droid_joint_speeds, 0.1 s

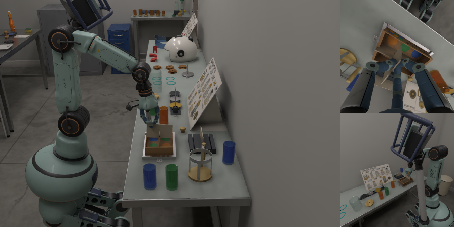R joints 9 -18 126 2 52 -95, 322 -49 136, 13 -3 -99, 9 100 -2, 0, tips 0 -10 146, 5 4 146, -5 4 146. Torso joints 88. Base. Camera 291 -1430 878, 8 89 -45, 100 -9 -1

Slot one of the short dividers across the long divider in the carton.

[0.02, 0.06, 0.08, 0.01, -0.13, -0.04, 0.89, 0.000, 0.000, 0.000, 0.000, 0.000, 0.000, 0.000, 0.000, 0.000, 0.000, 0.000, 0.000, 0.00]
